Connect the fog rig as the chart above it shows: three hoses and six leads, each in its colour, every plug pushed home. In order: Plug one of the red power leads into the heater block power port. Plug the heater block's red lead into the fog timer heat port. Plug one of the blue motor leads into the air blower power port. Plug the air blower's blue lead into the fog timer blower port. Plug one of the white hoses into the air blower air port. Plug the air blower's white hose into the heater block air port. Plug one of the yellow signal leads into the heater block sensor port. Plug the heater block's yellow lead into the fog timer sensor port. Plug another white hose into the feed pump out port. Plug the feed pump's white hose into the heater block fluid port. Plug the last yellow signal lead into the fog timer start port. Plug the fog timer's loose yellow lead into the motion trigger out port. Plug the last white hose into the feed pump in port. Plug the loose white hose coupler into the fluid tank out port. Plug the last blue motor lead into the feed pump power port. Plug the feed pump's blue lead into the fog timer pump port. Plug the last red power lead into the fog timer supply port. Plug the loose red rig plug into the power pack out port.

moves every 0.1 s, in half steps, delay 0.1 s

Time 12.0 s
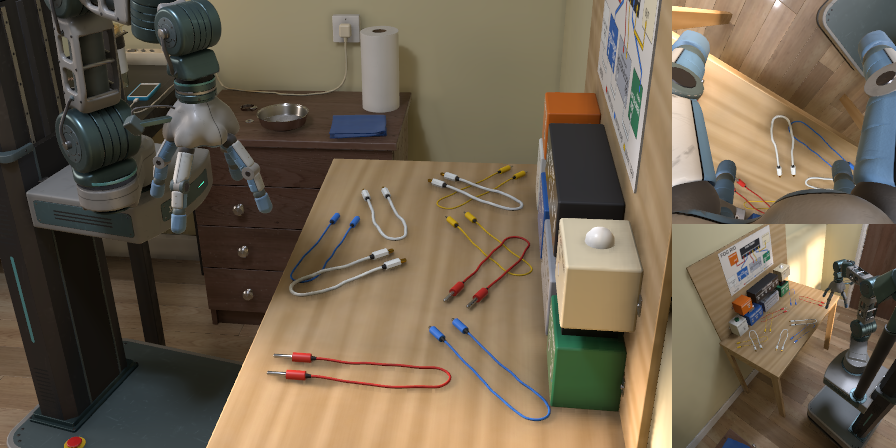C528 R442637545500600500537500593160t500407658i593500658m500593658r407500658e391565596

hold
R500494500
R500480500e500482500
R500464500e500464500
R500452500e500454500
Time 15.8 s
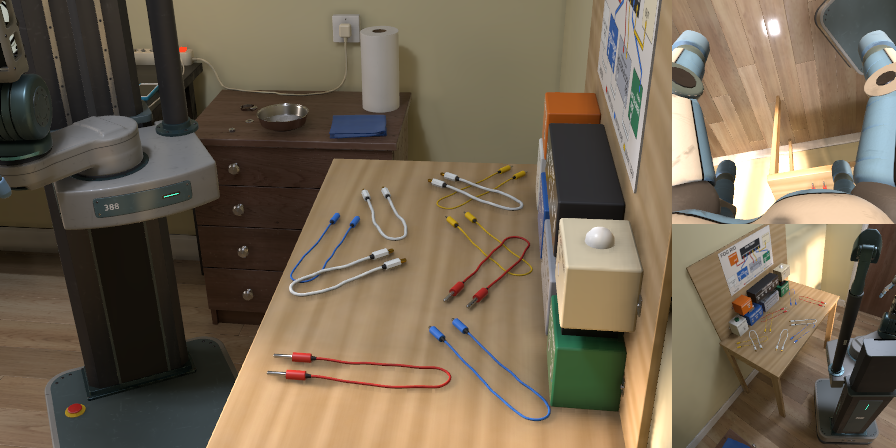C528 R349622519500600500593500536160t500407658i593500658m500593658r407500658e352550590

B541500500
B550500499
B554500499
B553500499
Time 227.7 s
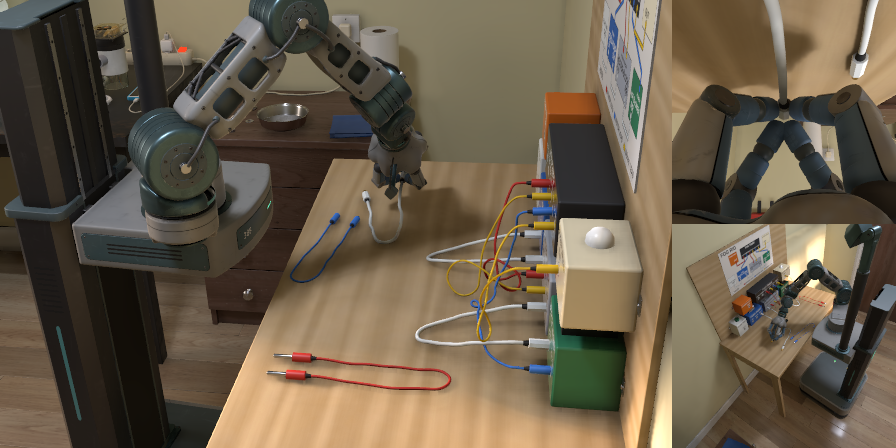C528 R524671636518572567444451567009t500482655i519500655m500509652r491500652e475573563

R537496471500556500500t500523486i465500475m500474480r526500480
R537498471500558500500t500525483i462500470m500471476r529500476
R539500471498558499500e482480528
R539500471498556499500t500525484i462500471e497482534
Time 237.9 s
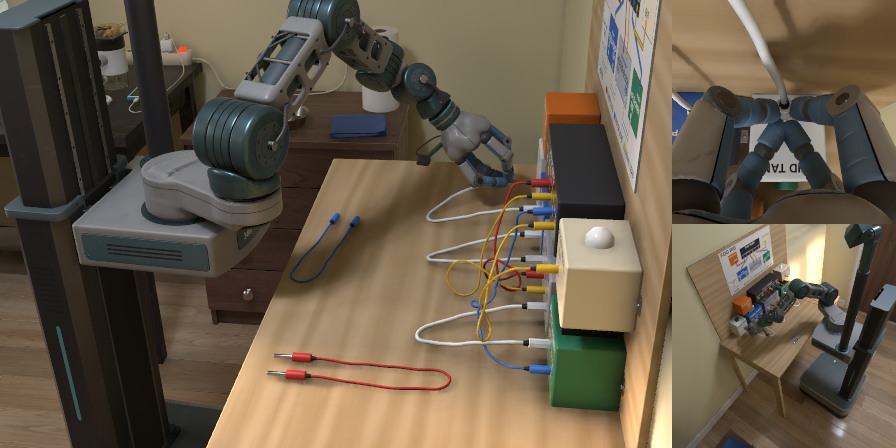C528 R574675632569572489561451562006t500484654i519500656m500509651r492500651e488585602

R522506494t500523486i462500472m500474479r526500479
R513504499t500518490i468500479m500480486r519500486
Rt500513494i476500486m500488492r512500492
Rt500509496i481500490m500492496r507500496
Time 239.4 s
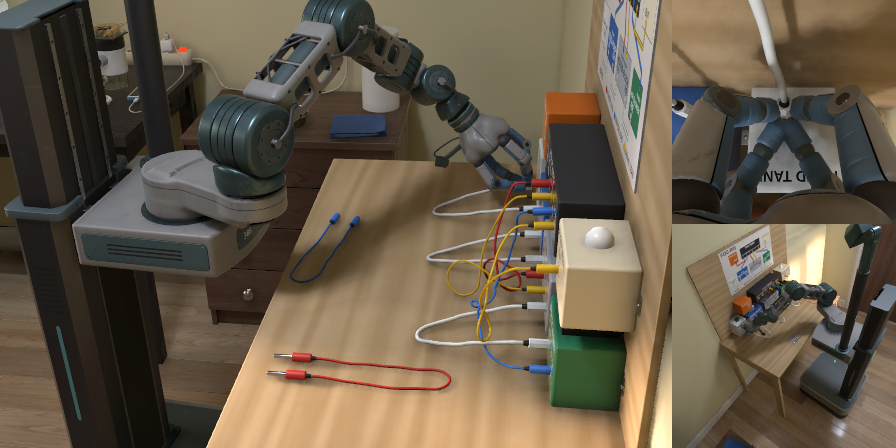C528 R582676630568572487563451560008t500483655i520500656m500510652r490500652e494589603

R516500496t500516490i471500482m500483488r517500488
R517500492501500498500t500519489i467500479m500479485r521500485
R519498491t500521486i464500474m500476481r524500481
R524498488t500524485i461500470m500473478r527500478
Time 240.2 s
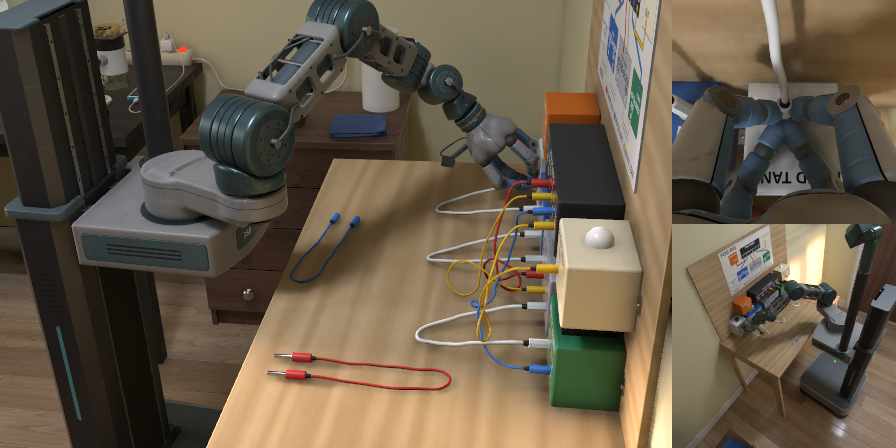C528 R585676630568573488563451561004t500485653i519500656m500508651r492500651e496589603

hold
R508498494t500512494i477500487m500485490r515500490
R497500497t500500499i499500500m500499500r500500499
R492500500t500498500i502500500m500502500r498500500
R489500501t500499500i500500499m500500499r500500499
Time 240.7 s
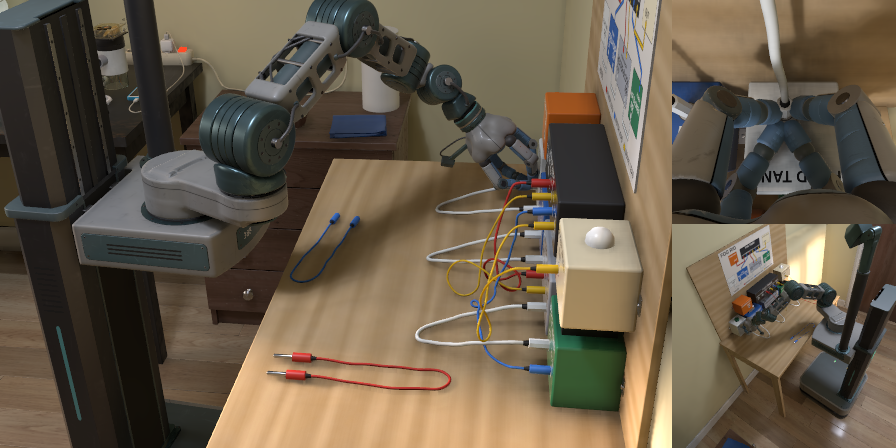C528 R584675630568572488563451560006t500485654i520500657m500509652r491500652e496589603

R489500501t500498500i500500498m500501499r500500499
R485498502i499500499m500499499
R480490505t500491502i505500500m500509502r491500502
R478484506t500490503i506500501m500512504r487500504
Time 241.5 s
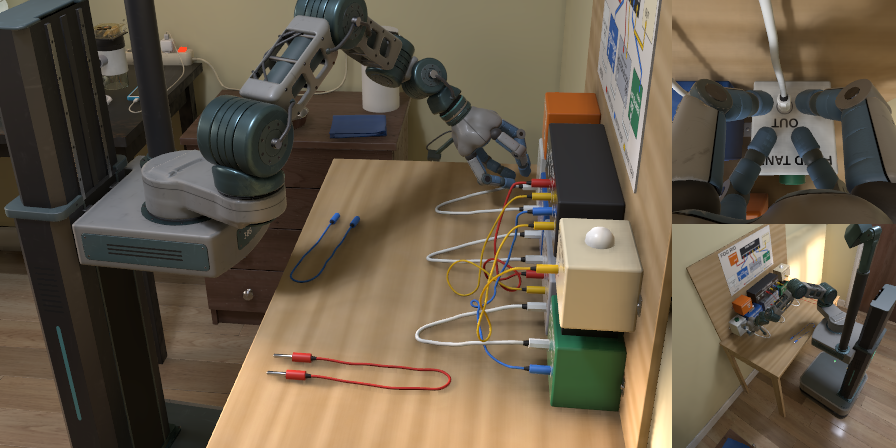C528 R578671631569571488562450561033t500473657i528500657m500525656r475500656e490585602

R446448463500462500500m500502501r498500501
R437452458500452500500
R429462456500446500500
R423470455500446500500
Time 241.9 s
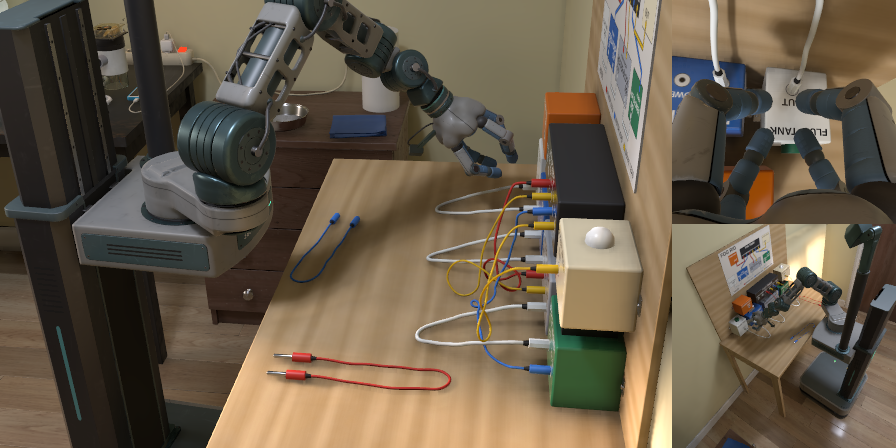C528 R567661625570571506544450575037t500472658i528500657m500528657r472500657e479571585

R418480459499446502500
R415488463499444502500
R406494463499444502500
R400498463502444501500e447482426
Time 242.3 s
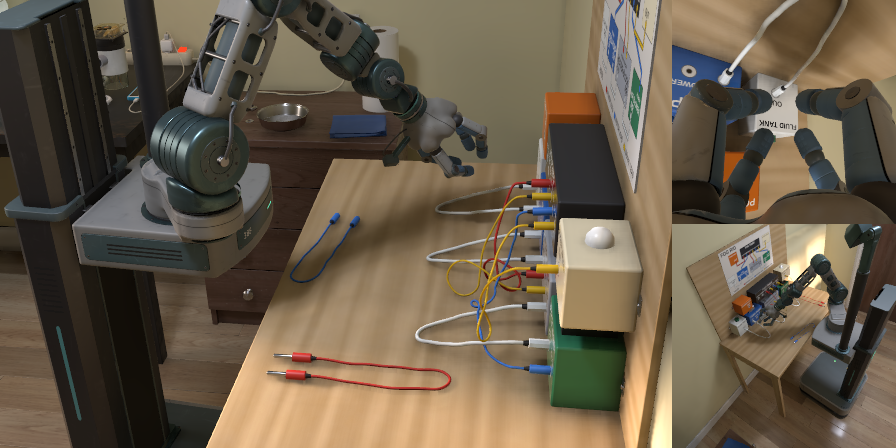C528 R549657617563571532512451586037t500472658i528500657m500528657r472500657e466561565

R395506468502446501500
R392512471502448501500
R392520477501452502500
R391524481501454502500
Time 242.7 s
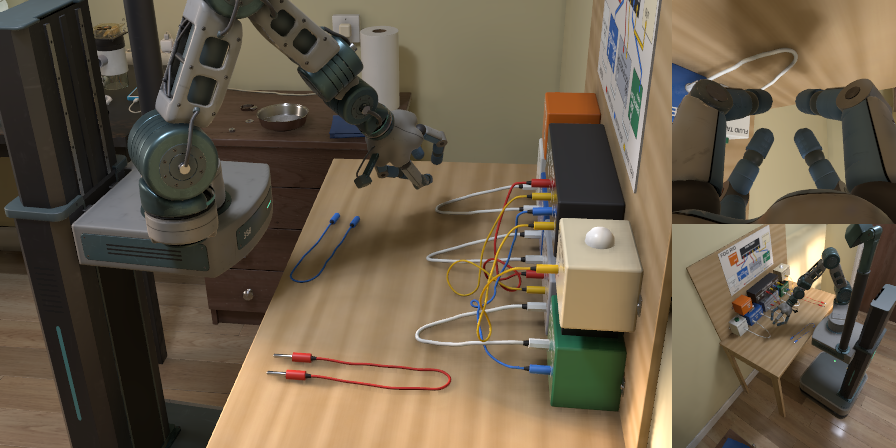C528 R527658610547571553478451584037t500472658i528500657m500528657r472500657e456557552

R392534486502460501500e489510478
R399542490502466501500e495520486
R420544497502476501500e499526496
R446544502499486502500e507524504
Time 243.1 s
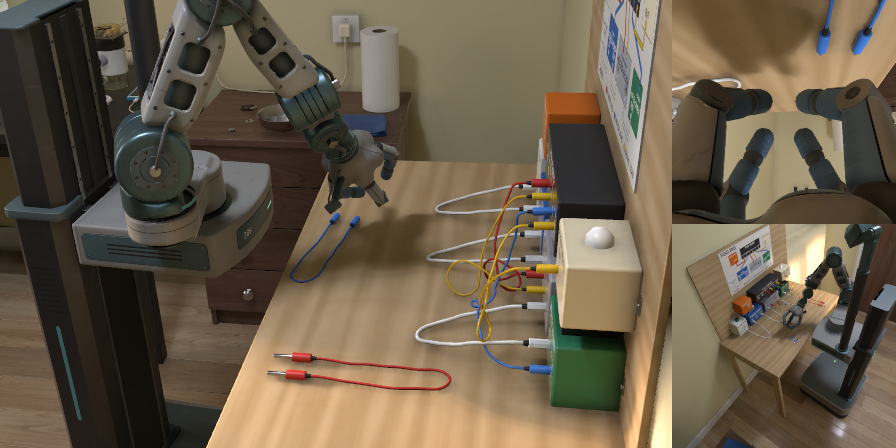C528 R504665607530570564456451575037t500472658i528500657m500528657r472500657e453559548

R470534504499494502500
R488522505
R497510503
hold
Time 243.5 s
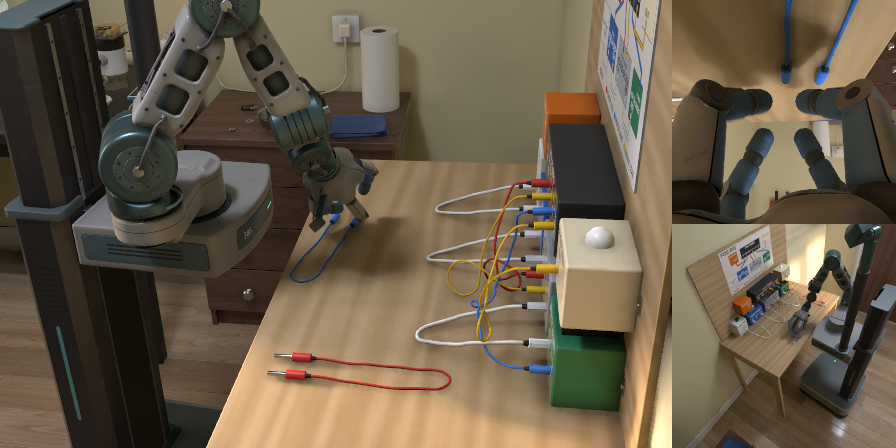C528 R496672608526571566451450572037t500472658i528500657m500528657r472500657e455563549

hold
hold
R503506505t500504499i496500499m500495499r504500499
R505516512502500499500t500514494i480500491m500480491r520500491
R507528519507500498500t500505498i493500497m500493497r507500497
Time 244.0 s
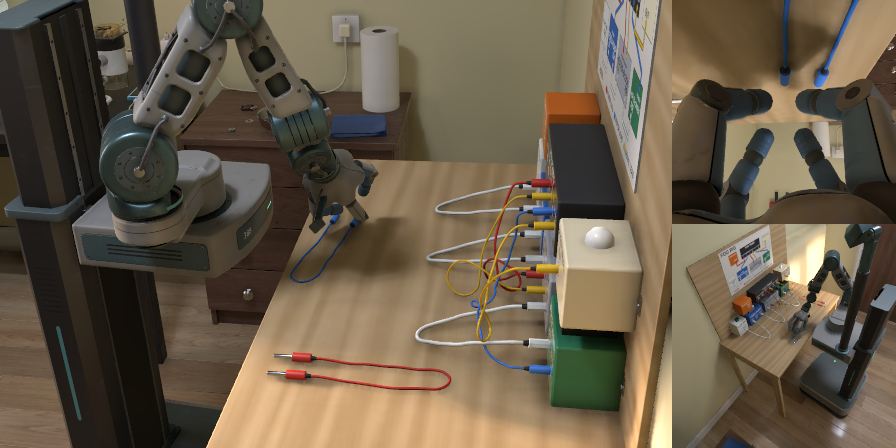C528 R496672608525571566451450572035t500473657i528500657m500527657r473500657e456563549

R507534520509500498500t500513494i480500490m500480490r520500490
R505530514t500498501i503500502m500502502r498500502
R502524507502500499500t500506497i491500496m500490496r509500496
R499520502t500490505i513500507m500513507r487500507
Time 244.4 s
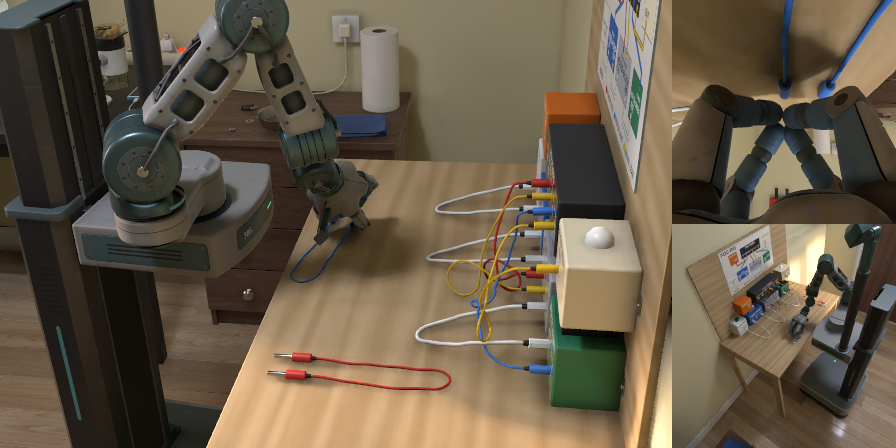C528 R497679612526567569451448569008t500485652i512500651m500512651r488500651e464570551

R500520500m500512506
R501518498t500492504
R500514500t500503501i498500502m500499502r502500502
R498512499t500509501i491500501m500495500r509500500
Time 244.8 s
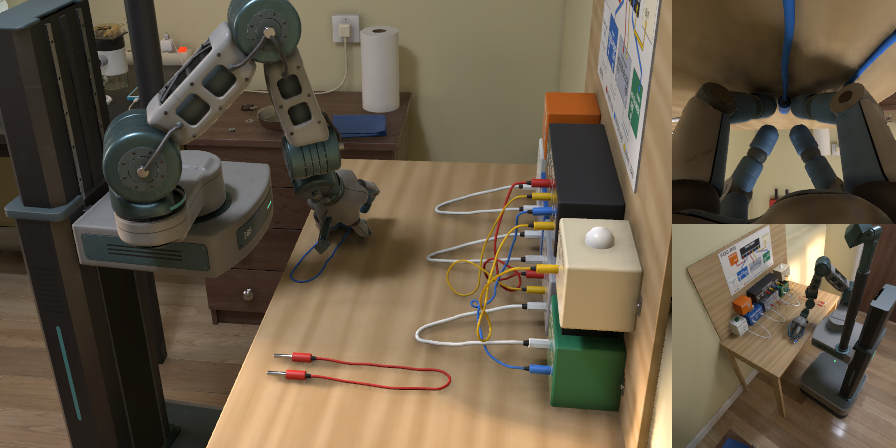C528 R497682613526567570450447569026t500478656i522500656m500522657r477500657e468573552

R500512500i496500501r505500500
R500512500t500495501i505500501m500495500r505500500
R499514502m500495500r503500500
R500516500t500502500i499500500m500499500r501500500
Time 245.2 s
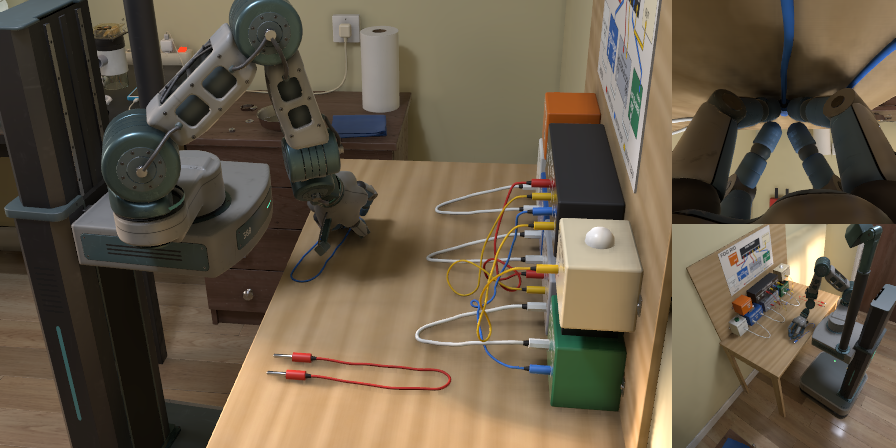C528 R497683612527566570450447569015t500483657i517500657m500517657r484500657e469574552

Rt500514495i481500492m500483490r517500490
Rt500525486i465500477m500468475r533500475
Rt500532477i456500463m500461465r540500464
Rt500531478m500465468r536500467
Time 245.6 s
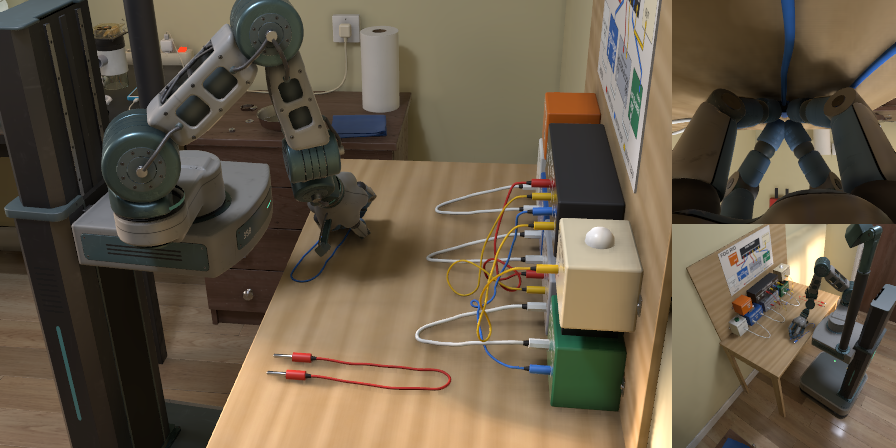C528 R497683612527566570450447569006t500485657i516500656m500509654r491500654e469574552

Ri457500464r535500468
hold
R498502499
R498492499
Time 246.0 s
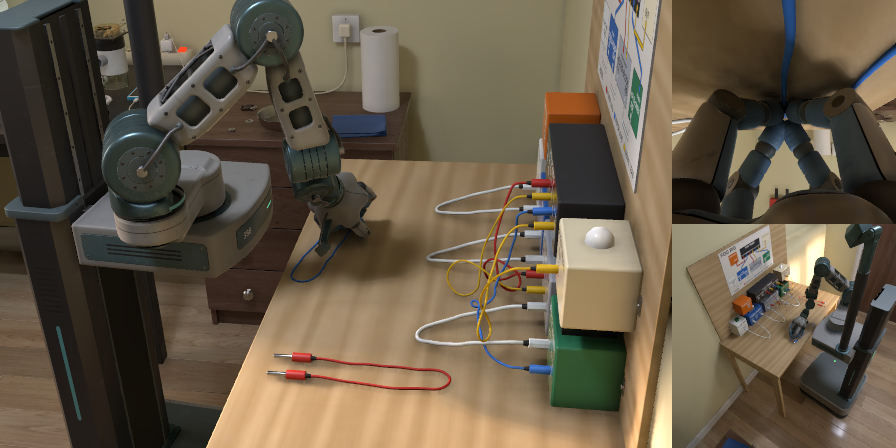C528 R498683612527566570450447569002t500487655i515500656m500509653r492500653e469574552

R502484501
R508474500500502500500t500527482i462500469m500468473r533500472
R526460495500508500500t500522487i468500477m500474480r527500480
R548450490500514500500t500517491i475500484m500481487r520500486
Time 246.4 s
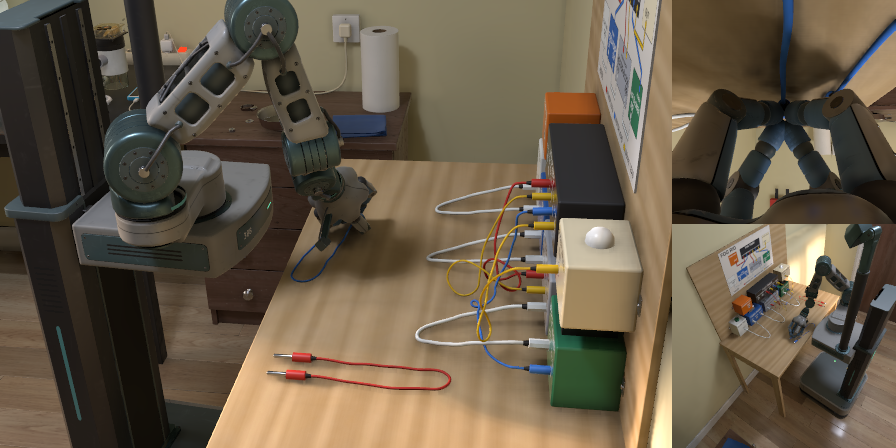C528 R498680612527567569451447570003t500487655i513500655m500509653r492500653e466571551

R573446484498524501500t500513494i481500489m500487492r514500491
R590448483498536501500
R598456481495546503500t500514492i478500487m500484489r517500489e468474512
R601464479495552503500t500517490i474500483m500480486r521500486e474486520
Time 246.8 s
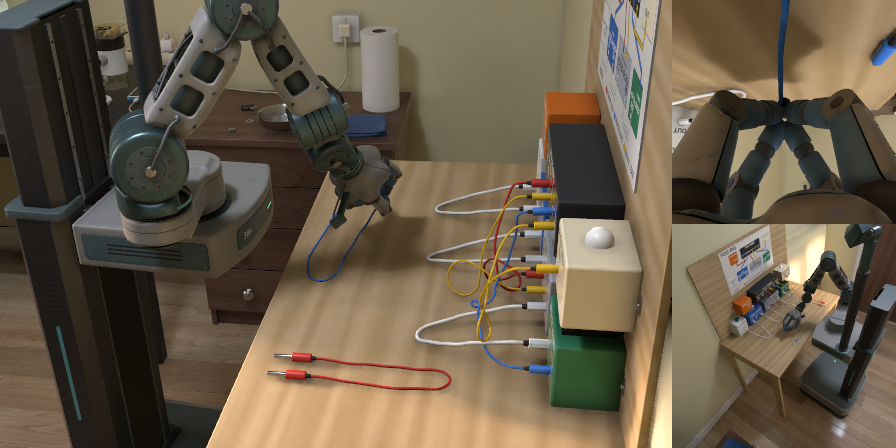C528 R513669609538568563464448578004t500487656i514500656m500510654r492500654e460564550

R599474479497556503500t500519488i471500480m500476483r524500483e485494525
R596482480498558501500t500522486i468500477m500474480r527500480
R590490483496558501500t500524484i465500473m500471477r529500476
R581496484495558503500t500526481i462500469m500468473r532500472
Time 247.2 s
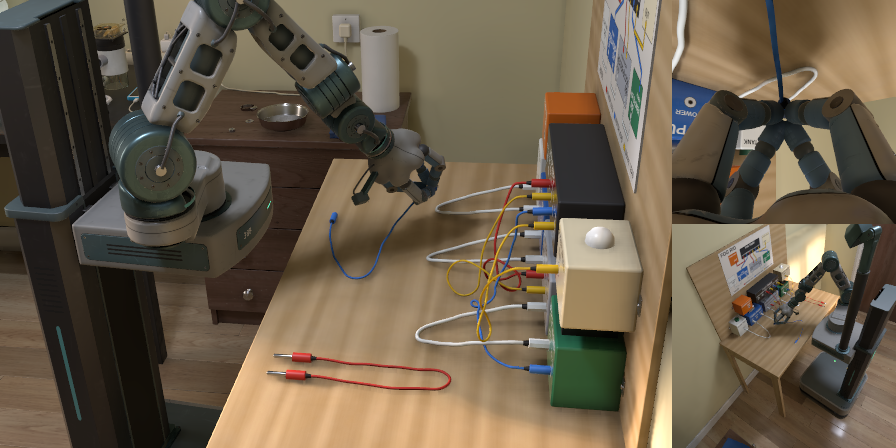C528 R534664604557571543498449586003t500487656i514500656m500509653r492500654e457562555

R574506485497560503500t500526482i462500470m500468474r532500473
R572514486497560503500e547524558
R570526486497558503500i461500469m500468473r532500473
R570534486497556503500
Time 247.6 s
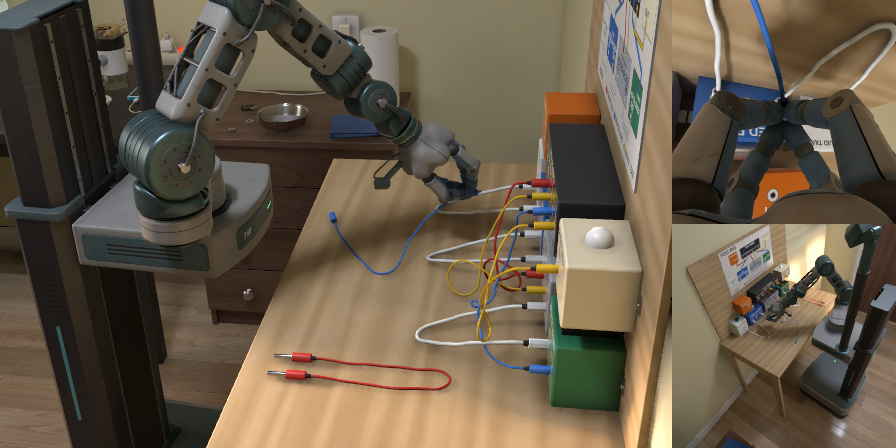C528 R551664600567573515536451580003t500487656i514500656m500509653r492500653e464566565

R568542485499550504500
R568546485499538502500i462500469
R557538486498522499500
R542524490498508499500
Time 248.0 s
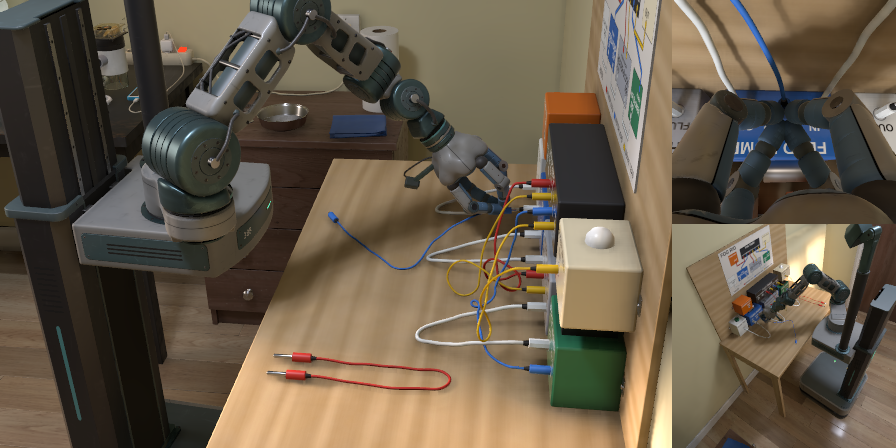C528 R566672596565575491562453562003t500487656i514500656m500509653r492500653e478576576

R526512495
R516508496t500524484i464500473m500471477r529500477
Rt500519488i471500480m500478484r522500483
Rt500513492i478500487m500485490r515500490
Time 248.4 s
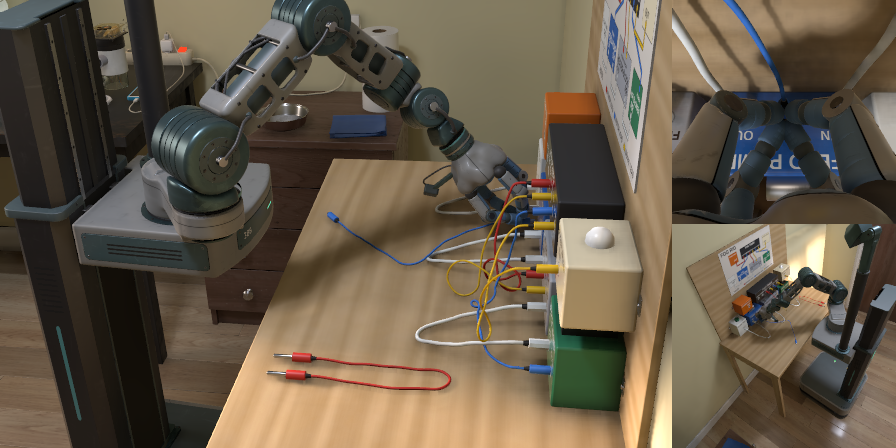C528 R573676595565575488565453560003t500487656i514500656m500509653r492500653e484580578

Rt500511494i482500490m500488493r512500493
hold
Ri481500489m500486492r514500492
R499500498500504500500t500513493i480500488m500486491r515500491
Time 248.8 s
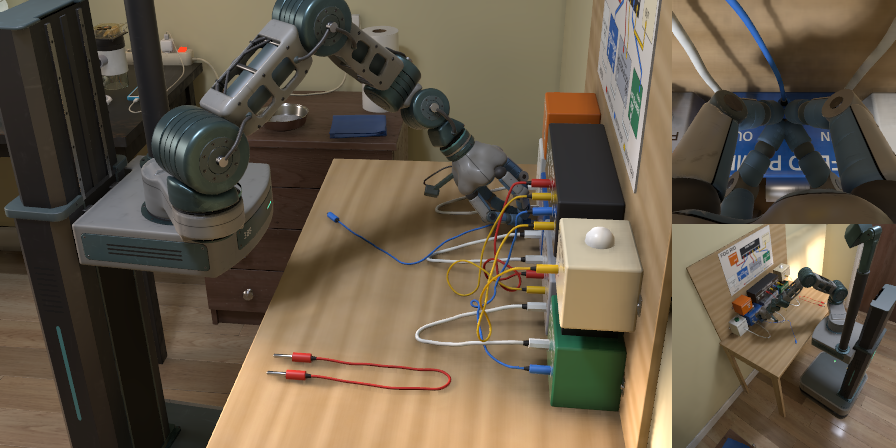C528 R573676595565575489564453560004t500487656i514500656m500510654r491500654e484580578

R499498496m500485491
Rr515500490
R503500497500502500500
R514500495
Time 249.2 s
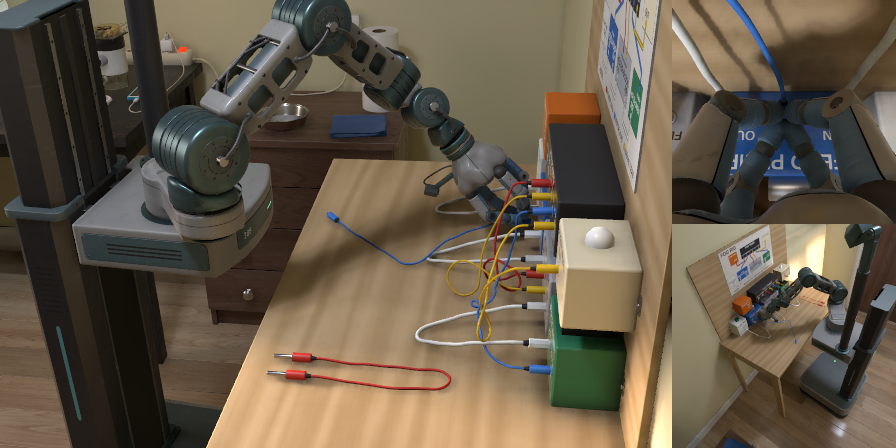C528 R573675594565575487566453559004t500487656i514500656m500510654r492500654e484580578

R521500497
R517498498
R513496499t500514492i477500486m500483489r517500489
R511496499498500491500t500517489i473500482m500479485r521500485
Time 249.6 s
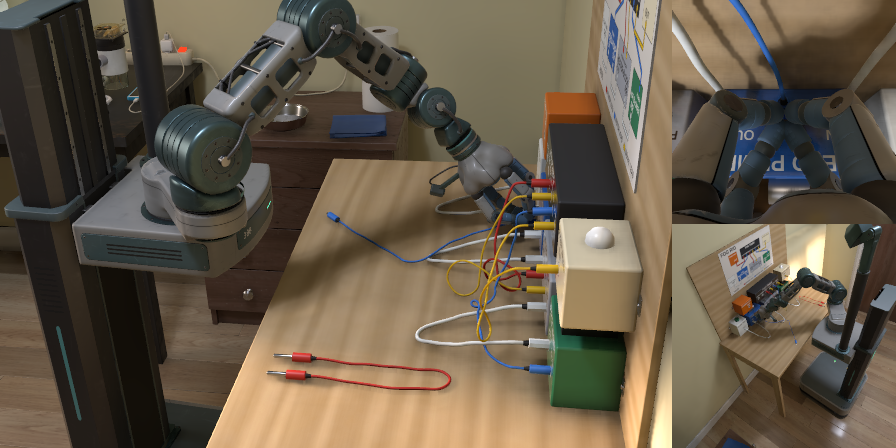C528 R575676594564575487566454559004t500487656i514500656m500510654r492500654e486581578

R513498497496500482500t500520487i469500478m500475481r525500481
R514496495496500478500t500523485i465500474m500471478r529500477
R518496494496500476500t500526482i462500469m500468474r532500473
R520494493498500477500t500529479i458500464m500465469r535500468
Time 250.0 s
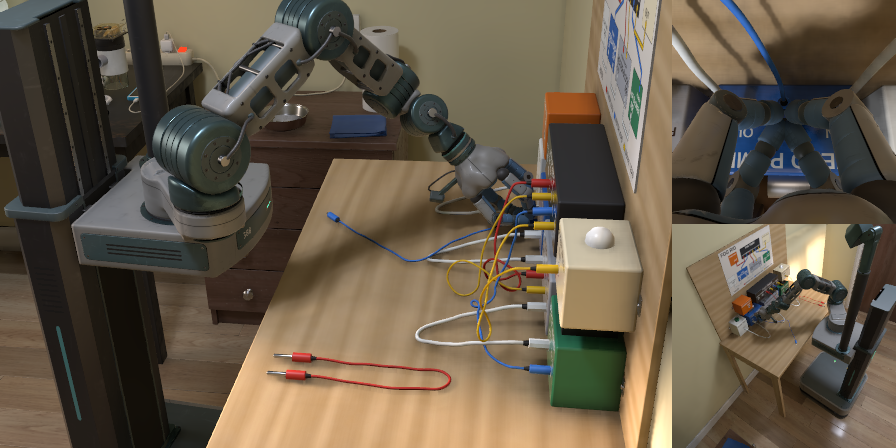C528 R576676594571569485561449560003t500487656i514500656m500509653r492500653e485582580

R520496493499500481500
R520494493
R520494493498502491500
R520494493
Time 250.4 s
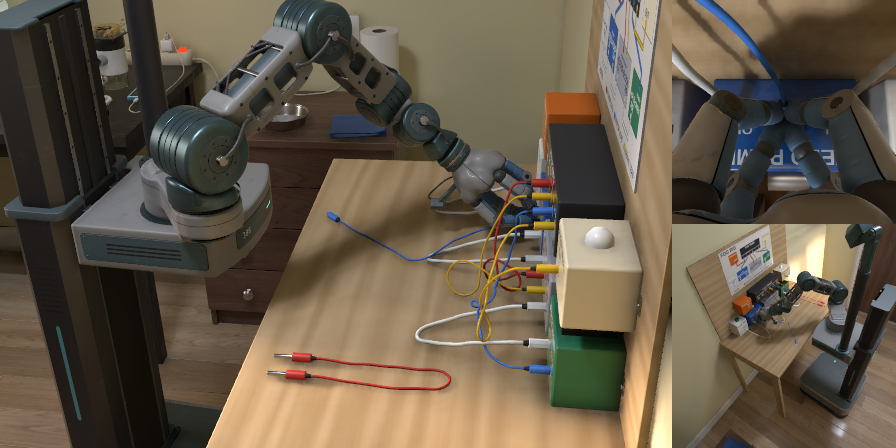C528 R576675593577562485557445561003t500487656i514500656m500509653r493500653e484584582

hold
R519496493t500528480i459500465m500466470r534500470
R511498497t500520486i468500476m500475480r524500480e494512498
R502502499t500503496i490500493m500496496r502500496e491514502
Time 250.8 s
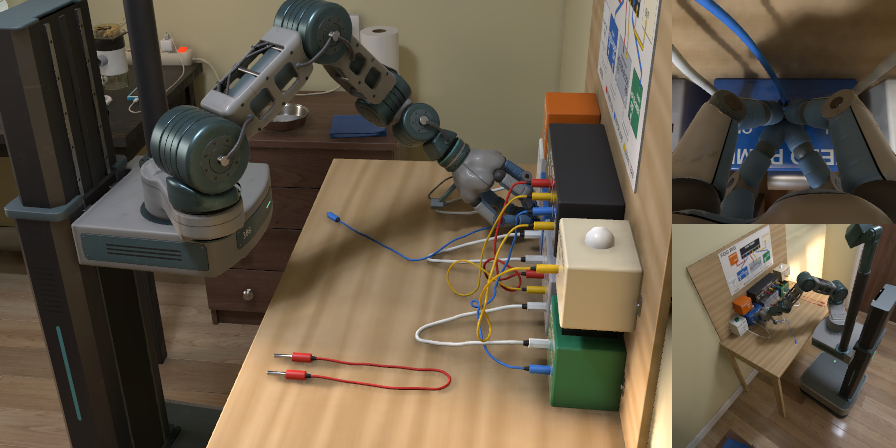C528 R576675594577562484557445561003t500487656i514500656m500509653r493500653e484585582

R498502499t500490502i508500501m500513504r485500504e497506505
R494502500t500490502i510500502m500514504r485500504e497502505
R489500501t500487503i513500503m500513504r486500504
R487498501t500490501i514500502m500510502r490500502
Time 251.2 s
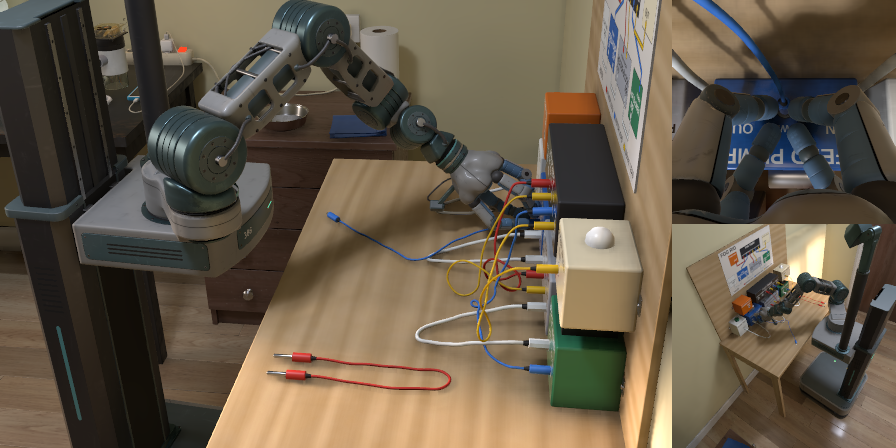C528 R576676594578560484556444561023t500478657i521500656m500520656r480500656e483586582

R482490504t500495500i509500501m500507501r493500501
R478484506i503500500
R476482504i499500500
R474482503500496500500
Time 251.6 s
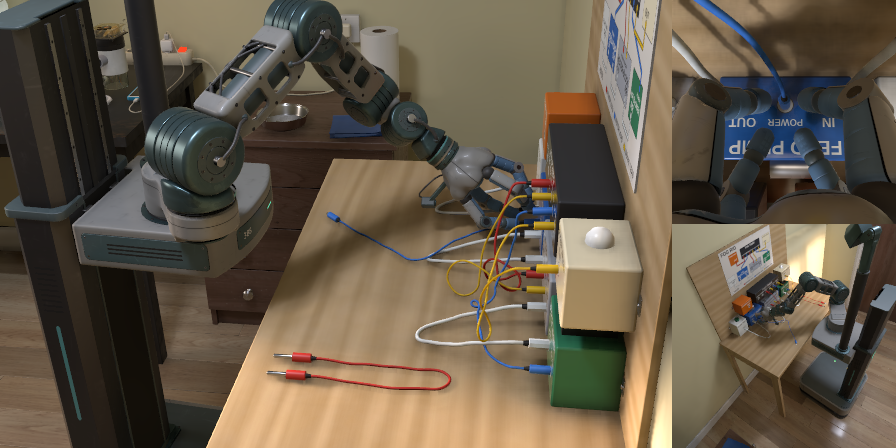C528 R572673594578560484556443561038t500471657i531500658m500528658r472500657e480584583

R457480507499482502500
R437476512501466502500i499500500
R429476510501454502500e456436447
R431482509499446504500
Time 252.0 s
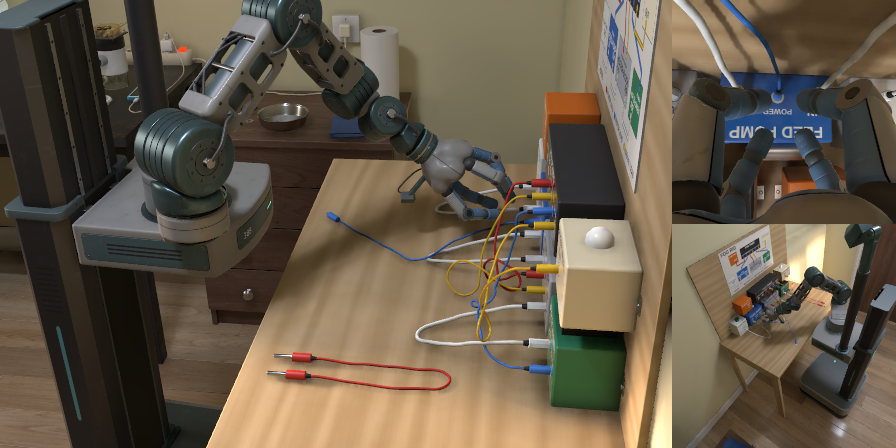C528 R561669597579561498545444569039t500471657i529500658m500529658r472500657e473576578

R435488510498442506500
R438490508500442506500
R442490507501442504500
R446492508499442504500
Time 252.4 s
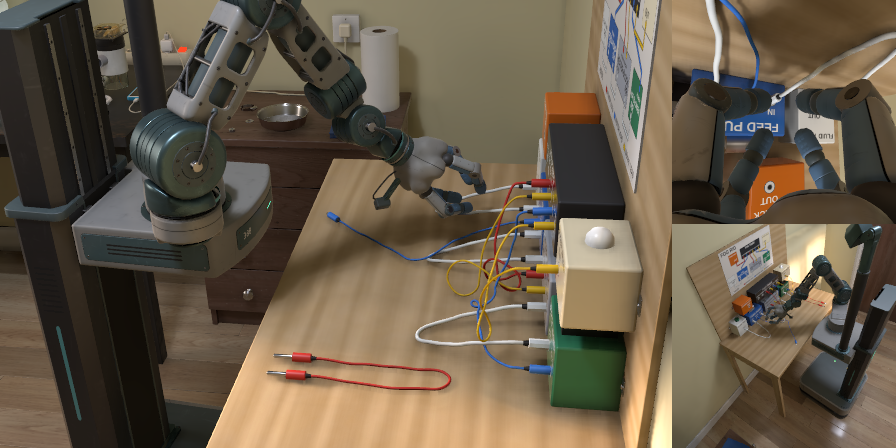C528 R547666599572563528515446583039t500471657i529500658m500529658r471500657e466565565

R445492510499440504500
R445490510501440504500
R447490511501440502500
R449492511499440502500
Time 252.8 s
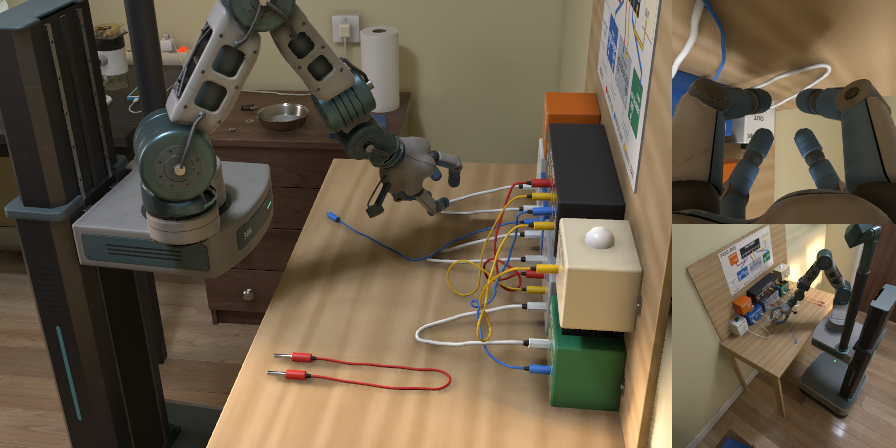C528 R535665602553565554482447583039t500471657i529500658m500529658r471500657e466562552

R449494511499440502500
R449496511499440502500
R449498511498440501500
R449498513498440501500
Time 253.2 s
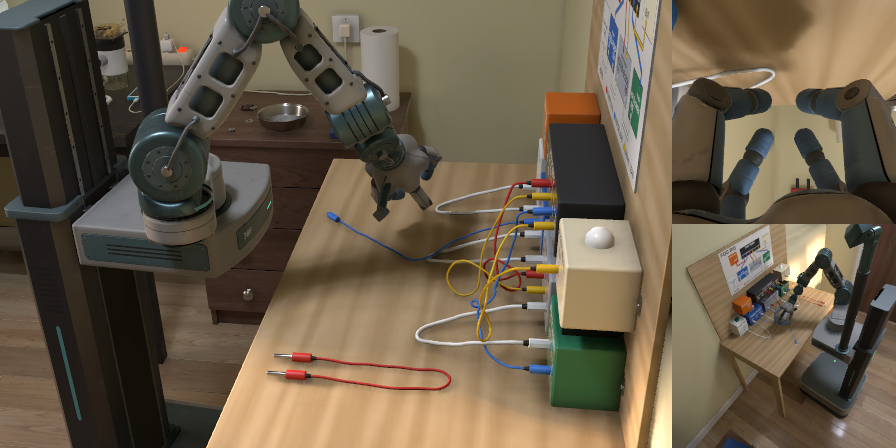C528 R523664605526567570449448569039t500471657i529500658m500529658r471500657e469564545

R448500515498440501500
R446502515498440501500e531520502
R446504515498442501500e531520508
R444506516498442501500e533516517
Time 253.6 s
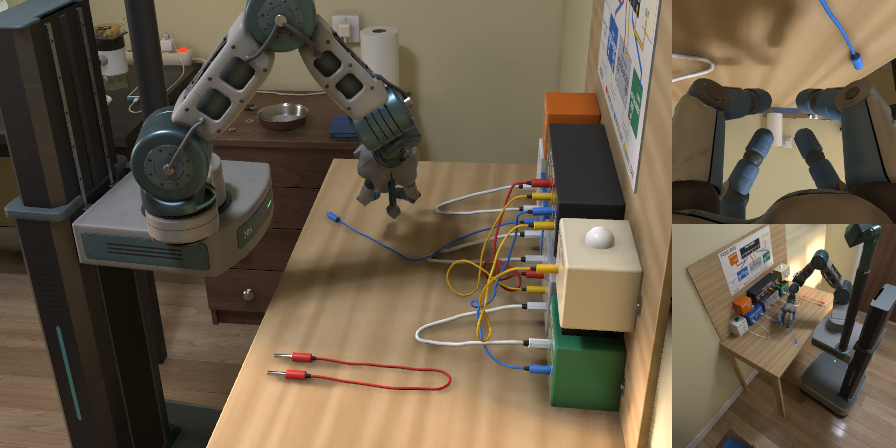C528 R511664608494569573425449543039t500471657i529500658m500529658r471500657e475567544

R443510520496442499500
R440514523496444499500
R440524523498454499500
R448534523498466499500
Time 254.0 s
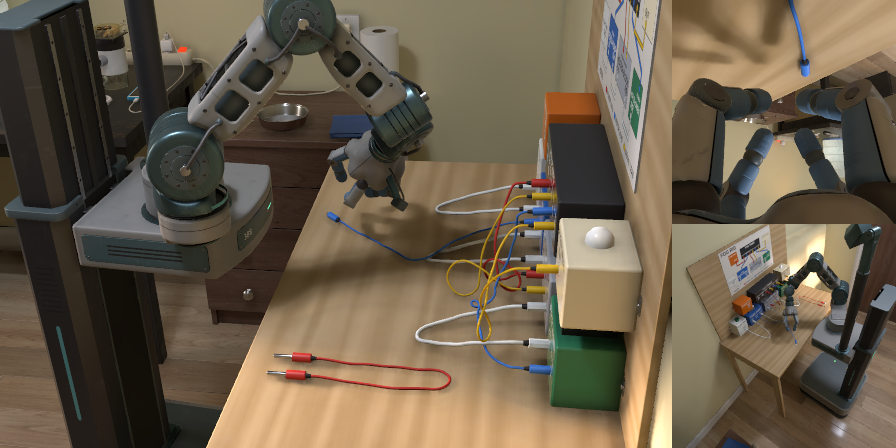C528 R498666612467570563414450511039t500471657i529500658m500529658r471500657e481570549

R466530518498482499500
R483520510500494500500
R495510503
hold
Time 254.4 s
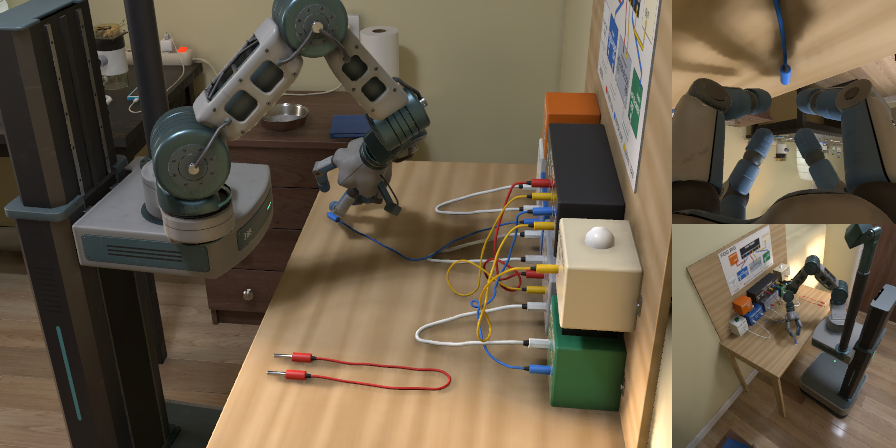C528 R491672615460571558413450501039t500471657i529500658m500529658r471500657e484573554

hold
R497506505t500504500i496500500m500496500r504500500
R491514512501500502500t500507497i487500495m500488495r512500495
R487526517505500505500t500504500i497500500m500497500r503500500
R485536519507500506500t500509497i485500494m500486494r514500494
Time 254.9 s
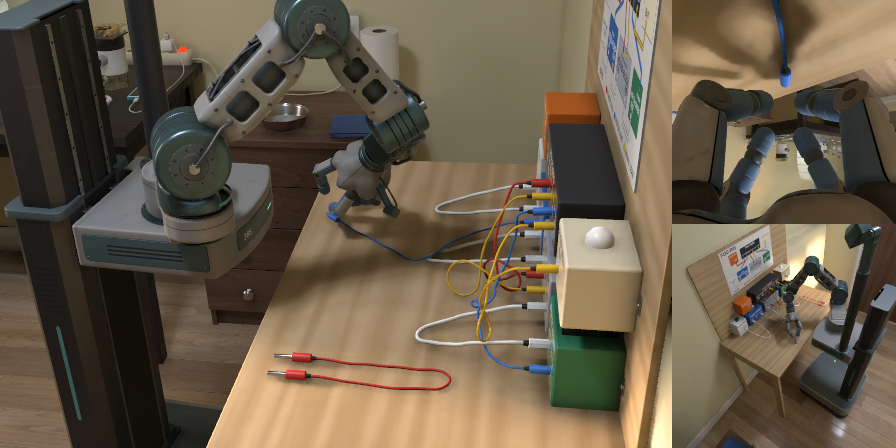C528 R490673616460570559414450501031t500475657i524500657m500524657r476500657e485574555

R491532512t500499502i504500502m500503502r497500502
R497522505502500501500t500506498i490500496m500490496r510500496
R499520502t500496502i508500503m500507503r493500503
R500522500
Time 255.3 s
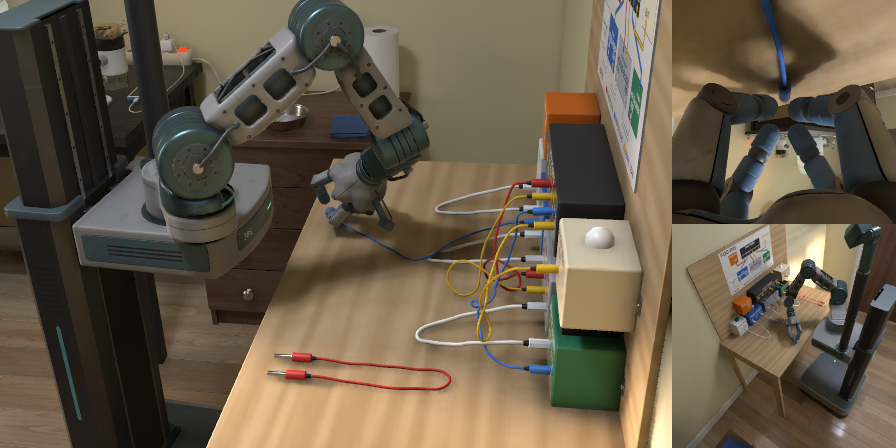C528 R488679619458567561415447499020t500479656i518500655m500518655r482500655e490579557

R500518500t500495502
R500514500t500505500i497500501m500497501r503500501
R500512500t500504498i493500497m500493497r507500497
R500512500t500515493i476500487m500474486r526500486
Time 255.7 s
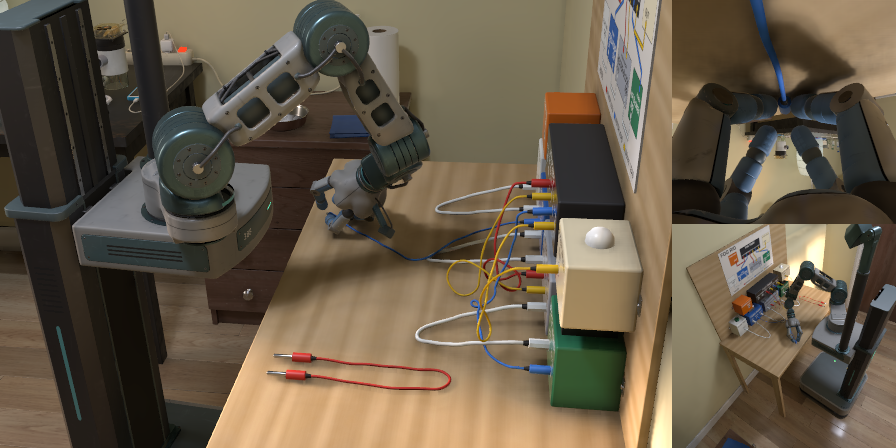C528 R488683619458567561415448498024t500480656i520500656m500523657r477500657e491581558

R498510499t500523485i464500473m500462472r537500472
R498510499t500525482i461500468m500466471r534500471
Rt500524483i462500469m500471475r529500475
R500510500i463500470r528500476
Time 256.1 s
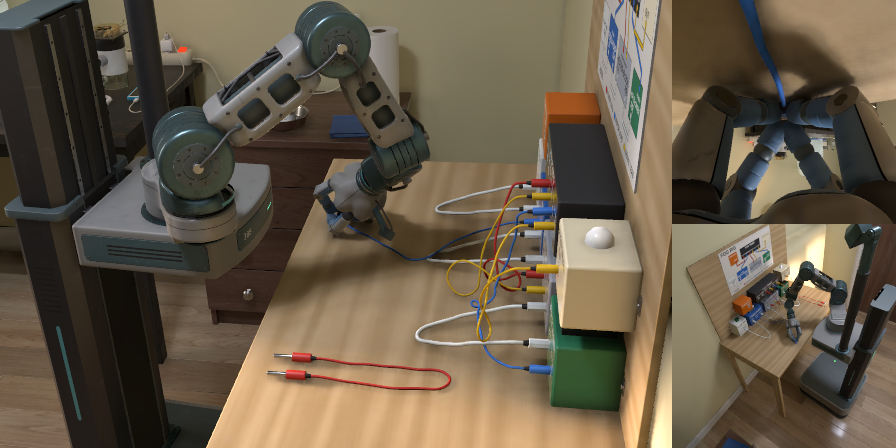C528 R488684619458567561415448498004t500485653i515500654m500508650r492500650e492582558

Rm500471476r529500476
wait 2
R498498499
R498488499
R501480498
